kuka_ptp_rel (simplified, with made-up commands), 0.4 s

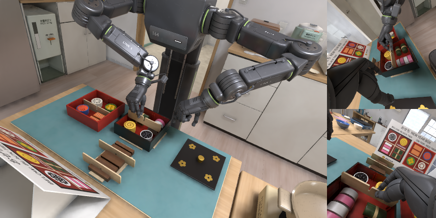R joints 88 6 -123 114 28 -75 140, 420 79 807, 9 26 -96, 100 -7 7, 0, tips 13 33 105, 14 45 106, 6 37 56, -8 35 49, -18 34 45. L joints 80 80 -97 118 102 -44 -37, 418 259 871, 0 0 -100, -43 90 0, 37, tips 13 -5 105, 12 -73 105, 5 -36 62, -8 -34 55, -18 -33 50. Torso joints 682. Base. Camera 927 381 1281, -75 -31 -59, -48 86 17

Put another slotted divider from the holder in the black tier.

R: PTP_REL {A1 -2.05, A2 -0.66, A3 -1.25, A4 -1.73, A5 -2.05, A6 -0.05, A7 0.37}
